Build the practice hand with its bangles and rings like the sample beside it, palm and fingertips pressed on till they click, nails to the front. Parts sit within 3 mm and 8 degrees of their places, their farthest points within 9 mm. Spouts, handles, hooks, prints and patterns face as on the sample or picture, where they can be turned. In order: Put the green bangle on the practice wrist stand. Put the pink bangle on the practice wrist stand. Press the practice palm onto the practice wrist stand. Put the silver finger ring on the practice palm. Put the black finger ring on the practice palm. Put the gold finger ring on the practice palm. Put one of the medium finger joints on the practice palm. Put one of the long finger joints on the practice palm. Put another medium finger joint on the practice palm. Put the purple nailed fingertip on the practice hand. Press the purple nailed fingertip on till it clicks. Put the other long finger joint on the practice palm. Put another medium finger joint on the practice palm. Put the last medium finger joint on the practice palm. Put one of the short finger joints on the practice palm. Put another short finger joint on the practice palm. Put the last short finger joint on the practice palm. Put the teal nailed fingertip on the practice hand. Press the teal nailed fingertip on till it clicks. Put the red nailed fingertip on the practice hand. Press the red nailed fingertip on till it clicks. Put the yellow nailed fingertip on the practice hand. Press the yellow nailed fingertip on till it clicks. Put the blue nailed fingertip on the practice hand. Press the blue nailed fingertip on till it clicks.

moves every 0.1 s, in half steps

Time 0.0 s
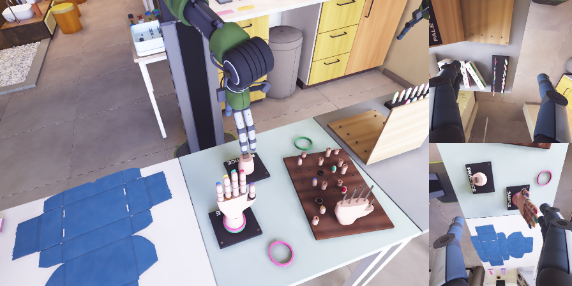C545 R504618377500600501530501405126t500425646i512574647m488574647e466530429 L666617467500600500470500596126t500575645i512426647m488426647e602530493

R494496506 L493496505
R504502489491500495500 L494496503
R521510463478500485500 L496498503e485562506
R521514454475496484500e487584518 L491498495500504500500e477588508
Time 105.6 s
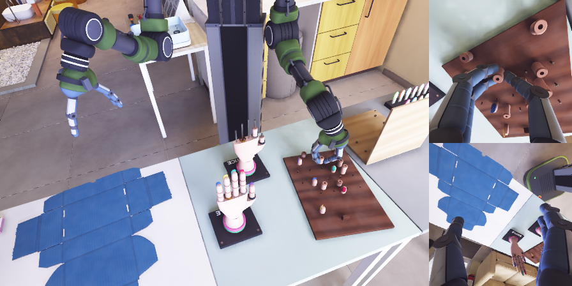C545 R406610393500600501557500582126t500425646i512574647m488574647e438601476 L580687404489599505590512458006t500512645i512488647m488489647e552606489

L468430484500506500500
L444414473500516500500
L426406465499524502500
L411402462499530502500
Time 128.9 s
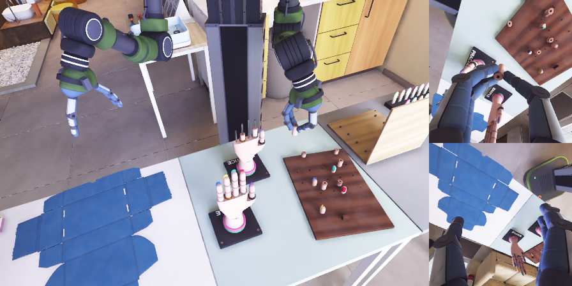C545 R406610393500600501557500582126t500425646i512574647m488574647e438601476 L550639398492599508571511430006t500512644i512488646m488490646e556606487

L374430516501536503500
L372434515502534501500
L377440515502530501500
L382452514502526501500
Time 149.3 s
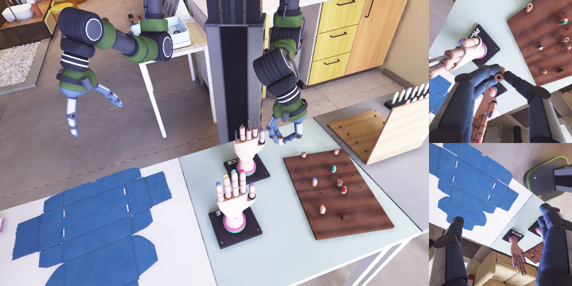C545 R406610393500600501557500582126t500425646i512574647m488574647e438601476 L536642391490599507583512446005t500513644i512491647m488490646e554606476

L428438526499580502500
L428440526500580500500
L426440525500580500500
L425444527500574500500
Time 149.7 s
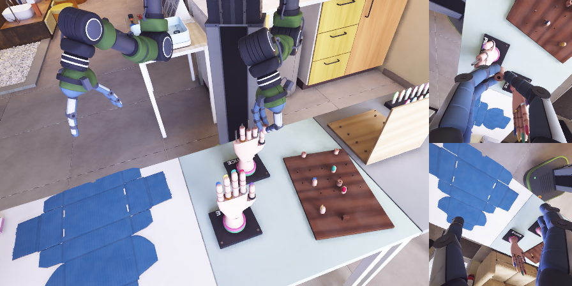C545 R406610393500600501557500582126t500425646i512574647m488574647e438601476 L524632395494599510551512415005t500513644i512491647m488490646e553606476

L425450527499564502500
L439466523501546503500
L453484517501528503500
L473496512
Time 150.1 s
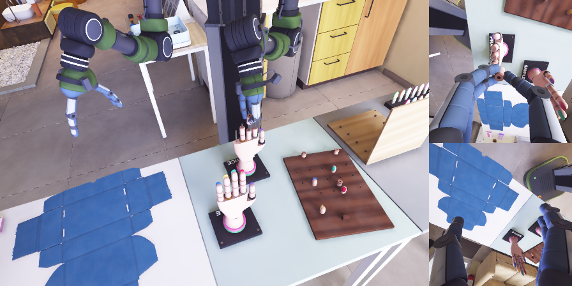C545 R406610393500600501557500582126t500425646i512574647m488574647e438601476 L513626398497599512523512404005t500513644i512491647m488490646e552606475

hold
hold
hold
hold
L505500512
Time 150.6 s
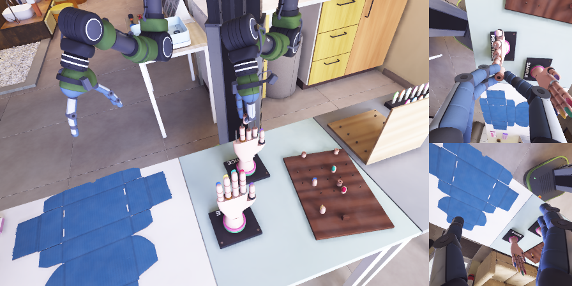C545 R406610393500600501557500582126t500425646i512574647m488574647e438601476 L512626399497599512521512403005t500513644i512491647m488490646e552606475

L511500522501500498500t500492497i500509496m500508496
L515502531
L515504534
L512506527
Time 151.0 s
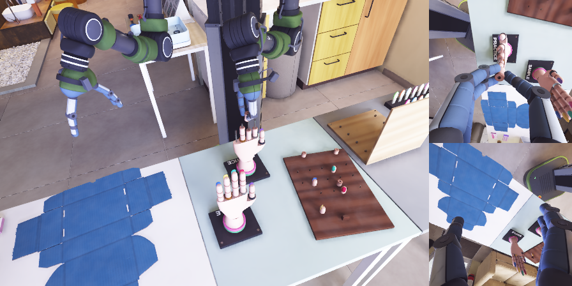C545 R406610393500600501557500582126t500425646i512574647m488574647e438601476 L513626403498599512521512403005t500513645i512492646m488490646e554606478

L508508518
L504512509
L500514504
hold
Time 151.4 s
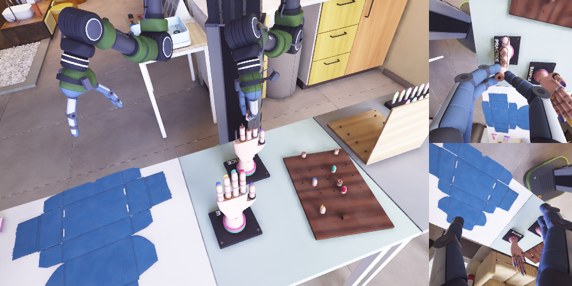C545 R406610393500600501557500582126t500425646i512574647m488574647e438601476 L514628405498599512521512403005t500513645i512492646m488490646e555606480

L501506503
hold
hold
hold
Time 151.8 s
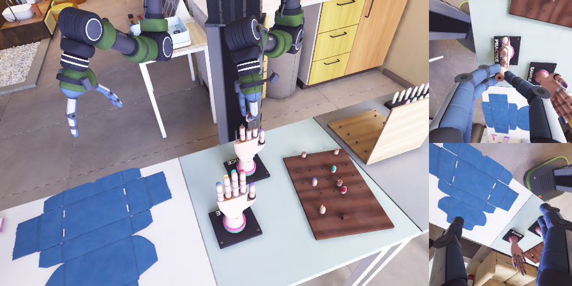C545 R406610393500600501557500582126t500425646i512574647m488574647e438601476 L514629405498599512521513403005t500513645i512492646m488490646e556606481

L501518503t500493498i500507497m500506498
L501536503t500494498i500506497m500505498
L501552503t500495499i500505498m500504499
L501552503t500496499i500504499
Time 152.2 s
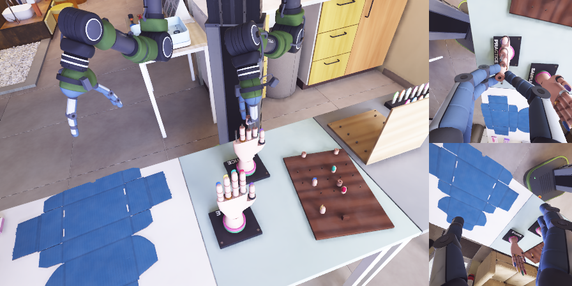C545 R406610393500600501557500582126t500425646i512574647m488574647e438601476 L514634405498599513522513403006t500514645i512492646m488490646e557606482

L502538501m500503499
L502522501
Lt500496499
L501502503500500500500i500504498
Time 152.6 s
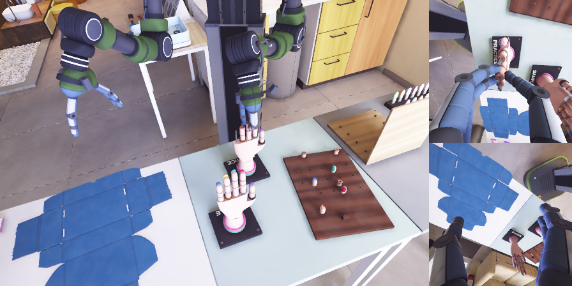C545 R406610393500600501557500582126t500425646i512574647m488574647e438601476 L514639405498599513521513403006t500514645i512491647m488490646e558606484

Lt500497499
hold
Lt500498499i500502499m500502499
L500500500t500499500i500500501m500499500
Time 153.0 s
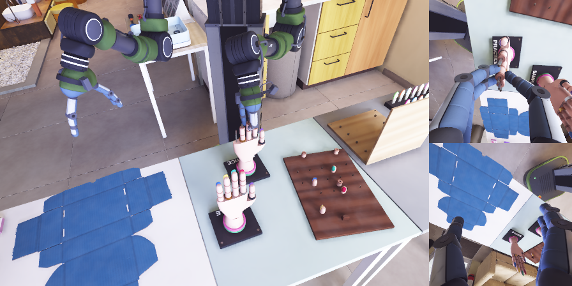C545 R406610393500600501557500582126t500425646i512574647m488574647e438601476 L514639405498599513521513403007t500514645i512491646m488490646e558606484

Lt500501500i500498500m500498500
Lt500503500i500497500m500497500
L501490503t500504500i500496500m500496500
L501474503t500508500i500489500m500492500
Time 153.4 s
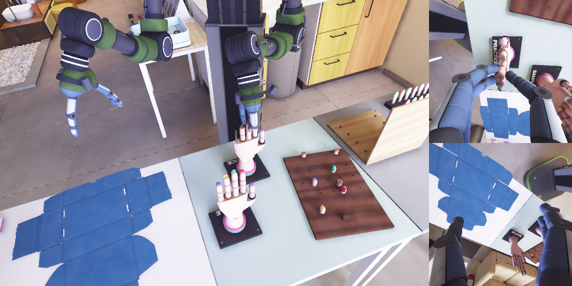C545 R406610393500600501557500582126t500425646i512574647m488574647e438601476 L514638405498599513521513403014t500518646i512487647m488486646e558606483

L504454500t500510500i500486500m500488500
L510440499t500507500i500489500
L526448490500496500500m500494500
L550472480500490500500
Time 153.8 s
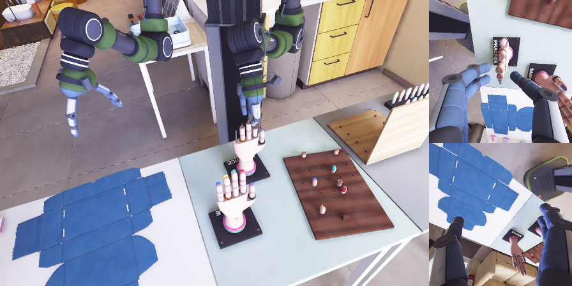C545 R406610393500600501557500582126t500425646i512574647m488574647e438601476 L516630404498599512522513403034t500526646i512475647m488475647e556606481

L577506473500482500500
L597538470500476500500
L610564477500472500500
L612580485498470499500
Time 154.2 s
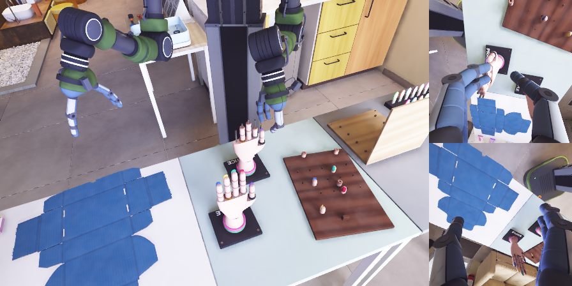C545 R406610393500600501557500582126t500425646i512574647m488574647e438601476 L531636399495599513535513407034t500526646i512475647m488475647e557606484

L609590497498470499500
L604596511498470499500
L599600524498468499500
L594604537498468499500
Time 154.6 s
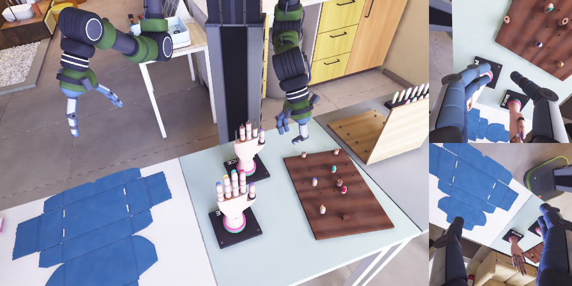C545 R406610393500600501557500582126t500425646i512574647m488574647e438601476 L548652400493599511550513415034t500526646i512475647m488475647e557605492

L591604547498468499500
L586604555498470499500
L577604559498470499500
L567602561499472497500
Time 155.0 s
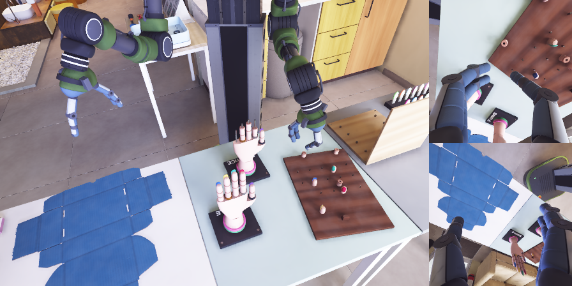C545 R406610393500600501557500582126t500425646i512574647m488574647e438601476 L562669408491599510564513424034t500526646i512475647m488475647e555604502

L553590553499478497500
L540572539499486497500
L525550525498492499500
L513528514
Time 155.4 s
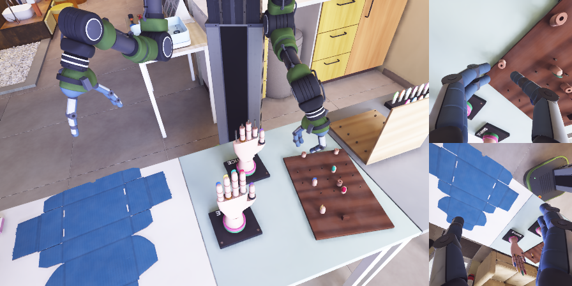C545 R406610393500600501557500582126t500425646i512574647m488574647e438601476 L568680414491599509570512430034t500526646i512475647m488475647e552603506

hold
hold
L500500500500500500500
hold
L500500500t500495500i500505500m500504500
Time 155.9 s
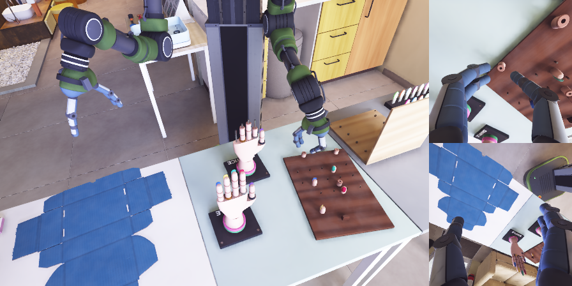C545 R406610393500600501557500582126t500425646i512574647m488574647e438601476 L568681415491599508571512430034t500526646i512475647m488475647e552603506

L501510503i500506500m500505500
L501520503t500495500i500506500m500505500
L499536502t500495500i500506500m500505500
L499544502t500495500i500506500m500505500
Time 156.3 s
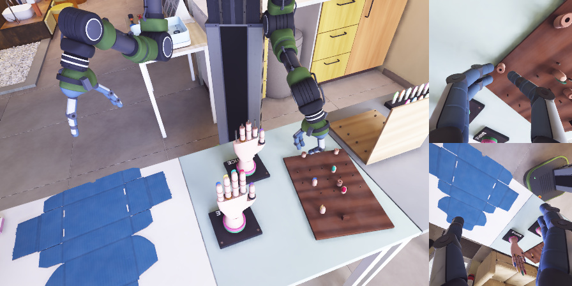C545 R406610393500600501557500582126t500425646i512574647m488574647e438601476 L568684415491599509571512430022t500520646i512481647m488480647e552603505

L499542502t500495500i500506500m500505500
L499532502t500495500i500506500m500505500
L499520502t500495500i500506500m500505500
Lt500495500i500506500m500505500
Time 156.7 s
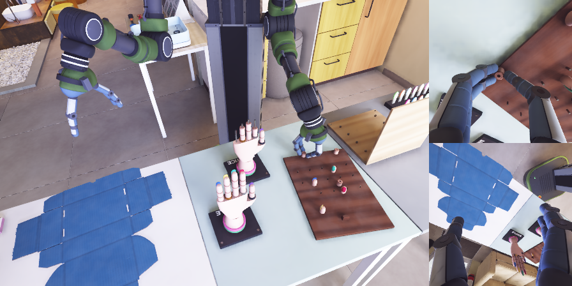C545 R406610393500600501557500582126t500425646i512574647m488574647e438601476 L568690415491599509571512430010t500514646i512488647m488486647e552603503

Lt500494500i500507499m500505500
Lt500497498i500503498m500502499
Lt500494497i500506497m500504498
L502498501t500490495i500508496m500507497
L502482501t500489495i500509496m500508496
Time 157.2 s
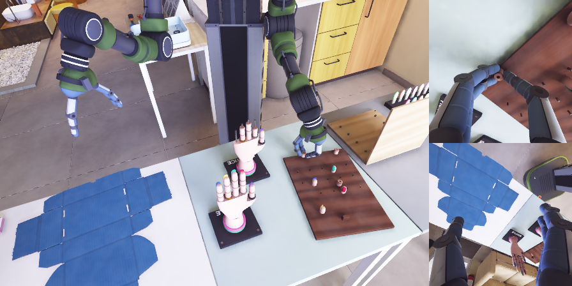C545 R406610393500600501557500582126t500425646i512574647m488574647e438601476 L568690415491599509571512430006t500512645i512490647m488488647e552603503

L500462500500502500500m500508497
L489432491500508500500
L477408480500516500500
L460392466500528500500
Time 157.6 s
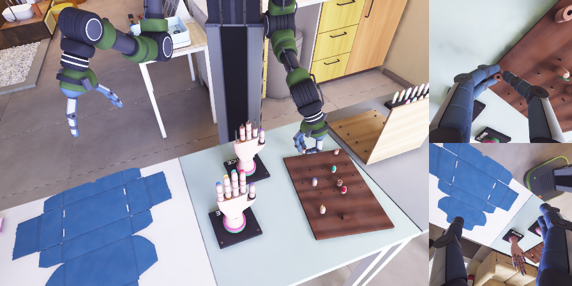C545 R406610393500600501557500582126t500425646i512574647m488574647e438601476 L566682413492599509568512428005t500511645i512490647m488488646e553603505

L447386456500536500500
L432386450500542500500
L423388450502544501500
L414390456502544501500
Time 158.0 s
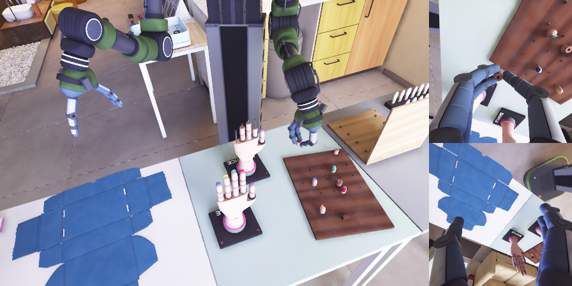C545 R406610393500600501557500582126t500425646i512574647m488574647e438601476 L557663406494599510551512415005t500511645i512490647m488488646e556604501

L410392465502546501500
L402394479499546502500
L398396493499546502500
L394402509501544503500
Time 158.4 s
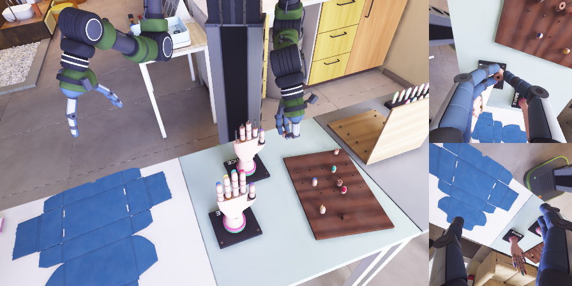C545 R406610392500600501557500582126t500425646i512574647m488574647e438601476 L541646401497599511528512405005t500511645i512490647m488488646e558605494

L393408522502544501500
L395420535502540501500
L403436542502534501500
L423460539501524503500
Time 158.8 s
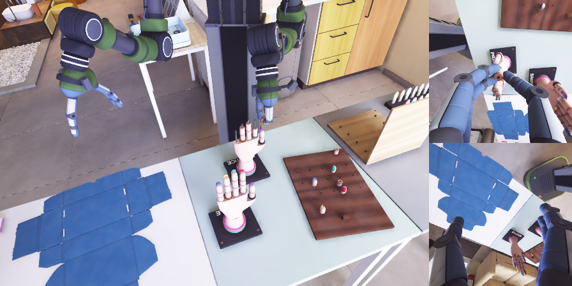C545 R406610393500600501557500582126t500425646i512574647m488574647e438601476 L524633405500599512506512401005t500511645i512490647m488488646e559606488

L446484531501514503500
L470496520
L487500511
hold
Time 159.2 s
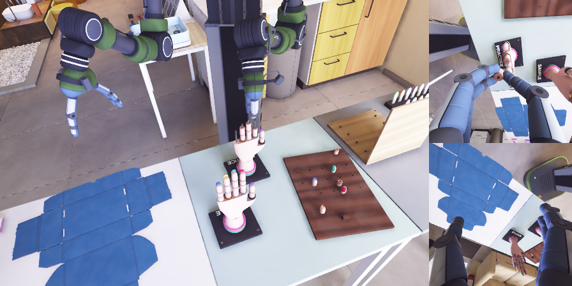C545 R406610393500600501557500582126t500425646i512574647m488574647e438601476 L517631409500599512499512401005t500511645i512490647m488488646e560606487

L499500502
hold
hold
L504500497
L508502493
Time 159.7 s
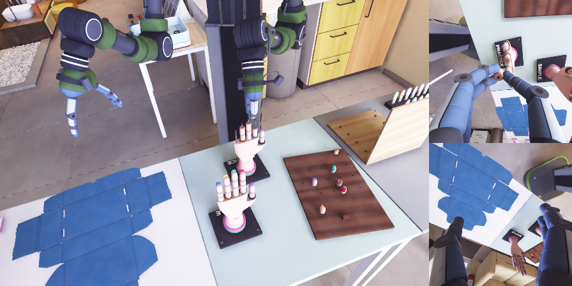C545 R406610393500600501557500582126t500425646i512574647m488574647e438601476 L517631408500599512499512401005t500511645i512490647m488488646e560606487

L511504488
L511504488
L509506492
L507508495
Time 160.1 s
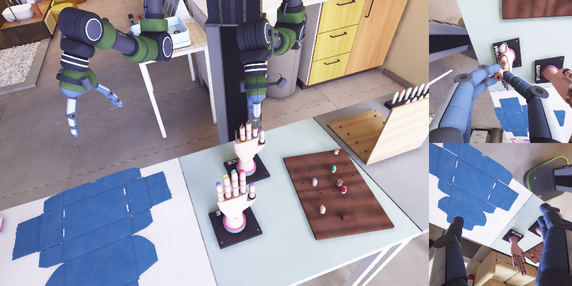C545 R406610393500600501557500582126t500425646i512574647m488574647e438601476 L519632406500599512499512401005t500511645i512490647m488488646e559606487

L505512498
L502514501
hold
L501506503
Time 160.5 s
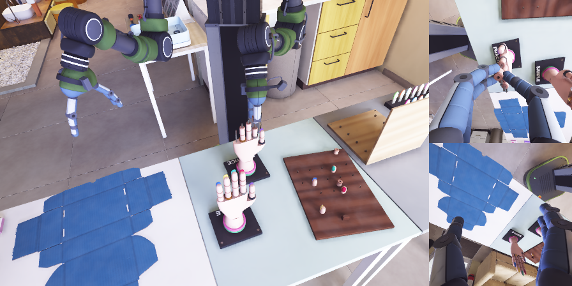C545 R406610393500600501557500582126t500425646i512574647m488574647e438601476 L519634406500599512499512401005t500511645i512490647m488488646e559606487

hold
Lt500491497m500509497
hold
hold
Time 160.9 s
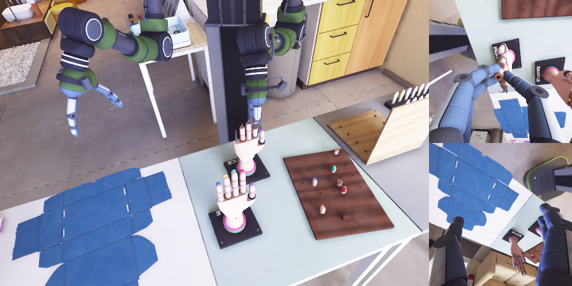C545 R406610393500600501557500582126t500425646i512574647m488574647e438601476 L519634406500599512499512401005t500512645i512490647m488489646e559606487

L501512503t500492497i500507497m500507497
L501526503t500493498i500506498m500506498
L502538501t500494498i500505498m500505498
L502540501t500495498m500504498
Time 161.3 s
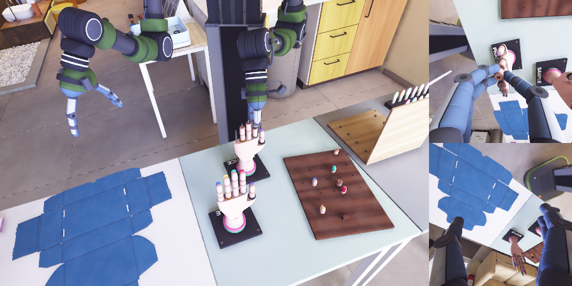C545 R406610393500600501557500582126t500425646i512574647m488574647e438601476 L519638406500599513499513401006t500512646i512490647m488488646e560606488

L500530500i500505498
L499516502
Lt500496498i500504498
hold
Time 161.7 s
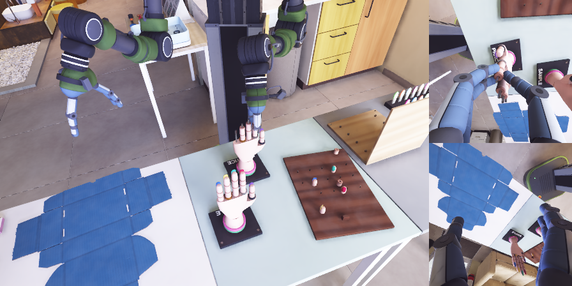C545 R406610393500600501557500582126t500425646i512574647m488574647e438601476 L519641406500599512499512401006t500512645i512490647m488488646e561606489

Lt500496499m500504499
Li500504499
Lt500498499i500502499m500502499
L501502503t500500499i500501500m500501500
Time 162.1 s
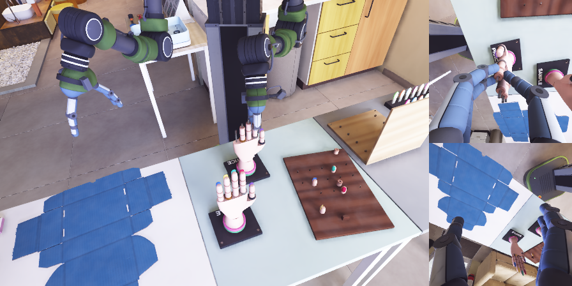C545 R406610393500600501557500582126t500425646i512574647m488574647e438601476 L519641406500599512499512401007t500512645i512489647m488488646e561606489

Lt500502500i500499500m500499500
Lt500503500i500497500m500497500
L502490501t500504500i500496500m500496500
L502472501t500508500i500490500m500491500
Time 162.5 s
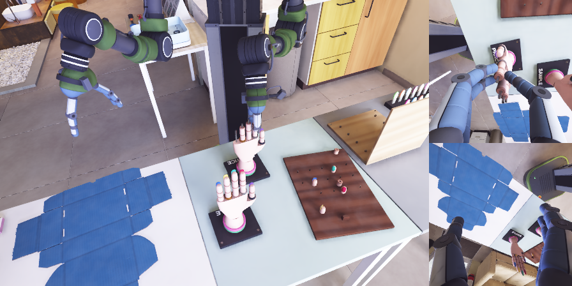C545 R406610393500600501557500582126t500425646i512574647m488574647e438601476 L519641406500599512499512401014t500516645i512486647m488484646e561606490

L503458502t500511500i500488500m500490500
L510452503
L533464507500496500500
L561484509501490498500
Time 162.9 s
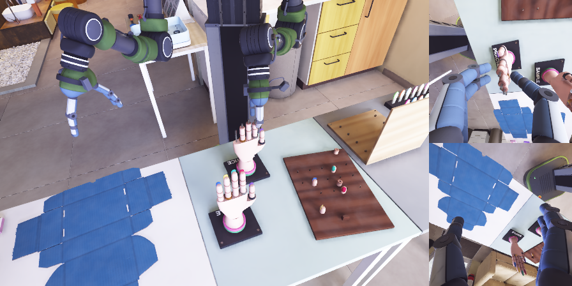C545 R406610393500600501557500582126t500425646i512574647m488574647e438601476 L522634406500599512500512401033t500526645i512476647m488476646e560606489

L593510514501482498500
L615528516499472497500
L628542517499466497500
L633550517499462497500
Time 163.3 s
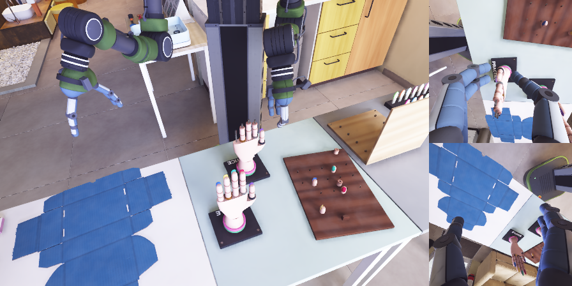C545 R406610393500600501557500582126t500425646i512574647m488574647e438601476 L537638408499599512513513402034t500526645i512475647m488475646e561604498

L633558517499462497500
L630562518499460497500
L630566518499460497500
L629570520499460497500
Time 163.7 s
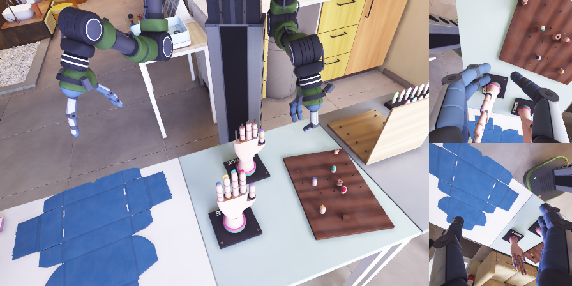C545 R406610393500600501557500582126t500425646i512574647m488574647e438601476 L561649411496599512537513408034t500526645i512475647m488475646e555603506

L627572519498460499500
L625576518498460499500
L622580516500460500500
L620586515500458500500
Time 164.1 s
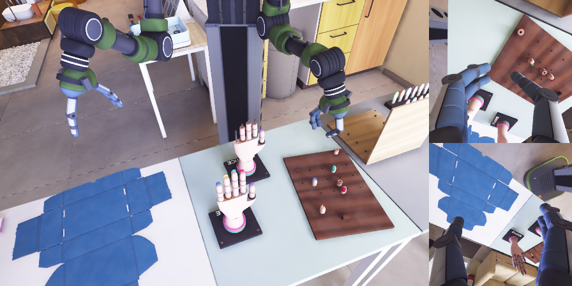C545 R406610393500600501557500582126t500425646i512574647m488574647e438601476 L581661414493599511556513418034t500526645i512475647m488475646e547603505

L611590514498460499500
L600596515499462497500
L578590512499470497500
L552576509
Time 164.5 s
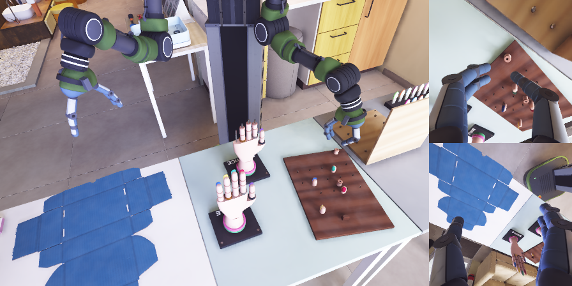C545 R406610393500600501557500582126t500425646i512574647m488574647e438601476 L596676416491599509571513431034t500526645i512475647m488475646e544604497

L530554503498490499500
L514530503
hold
hold
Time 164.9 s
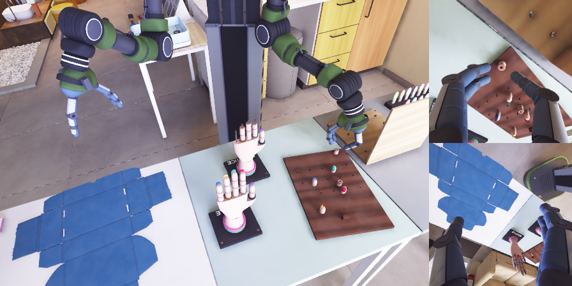C545 R406610393500600501557500582126t500425646i512574647m488574647e438601476 L598681416491599508573512433034t500526645i512475647m488475646e545605494

hold
L499510502t500496500i500505500m500504500
L499522502i500506500m500505500
L501538503t500496500i500506500
L502546501501500498500t500496500i500506500m500505500
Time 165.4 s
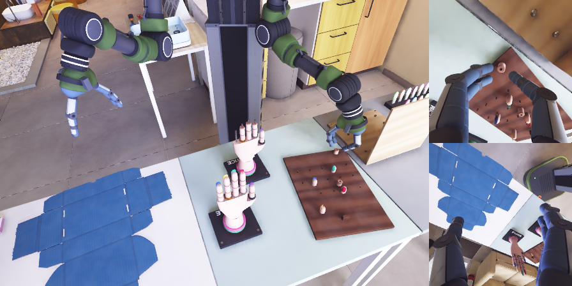C545 R406610393500600501557500582126t500425646i512574647m488574647e438601476 L598684416491599508573512433026t500523645i512480647m488479646e545605494

L501542503t500496500i500506500m500505500
L499532502t500496500i500506500m500505500
L499518502500500500500t500496500i500506500m500505500
Lt500496500i500506499m500505500
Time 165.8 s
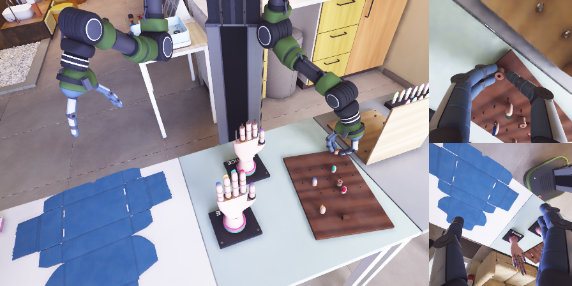C545 R406610393500600501557500582126t500425646i512574647m488574647e438601476 L598690416492599509573512433015t500518645i512487647m488485647e546605492

Lt500496500i500506499m500505500
L501500503t500496500i500506500m500505500
Lt500501500i500500501m500505500
L501498503t500499500i500501500m500501500
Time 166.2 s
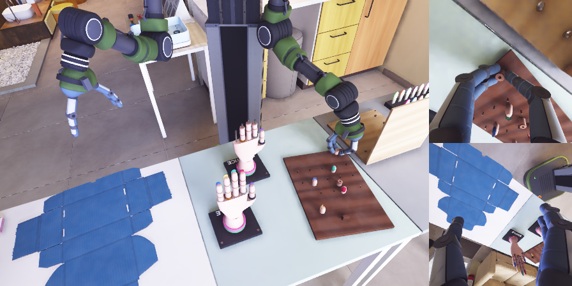C545 R406610393500600501557500582126t500425646i512574647m488574647e438601476 L598690416491599509573512433008t500515646i512491647m488489647e546605492

L501484503t500495498i500504498m500503498
L497464501t500491497i500506497m500504498
L485436498m500505498
L465414496500502500500
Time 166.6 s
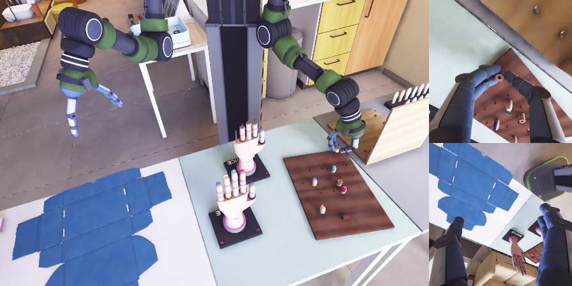C545 R406610393500600501557500582126t500425646i512574647m488574647e438601476 L598686416491599509573512433006t500514645i512492647m488490647e546605493

L443400495500504500500i500506498m500506498
L423396493500506500500t500492497i500506497
L408398492t500491497i500507497m500507497
L400402490499506502500t500490496i500508497m500508497
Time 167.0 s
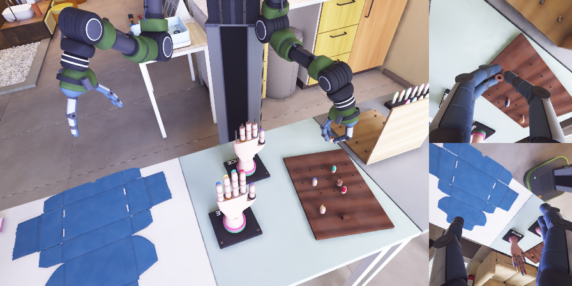C545 R406610393500600501557500582126t500425646i512574647m488574647e438601476 L587670414492599509572512431006t500514645i512492646m488490646e545603501

L394406488499506502500
L392410487501506503500
L388414487501506503500
L386416486501506503500
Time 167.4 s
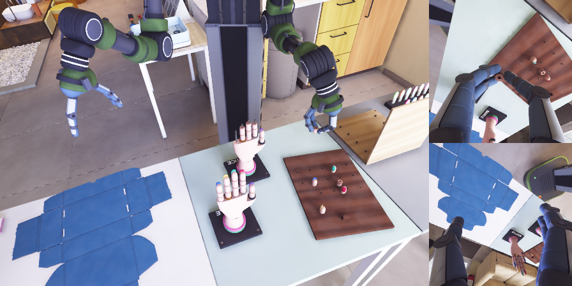C545 R406610393500600501557500582126t500425646i512574647m488574647e438601476 L570655412492599509569512429005t500513645i512492647m488490646e551603505

L383420487500506500500
L382422486500506500500
L379426487501508503500
L377428486501508503500
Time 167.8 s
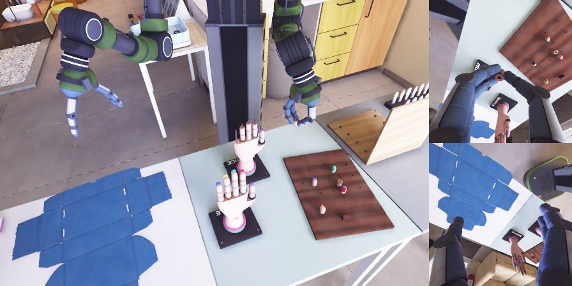C545 R406610393500600501557500582126t500425646i512574647m488574647e438601476 L551642410493599509567511426005t500513645i512492647m488490646e559604500

L374432487
L373436486502506501500
L371442485501506503500
L368450485501506503500
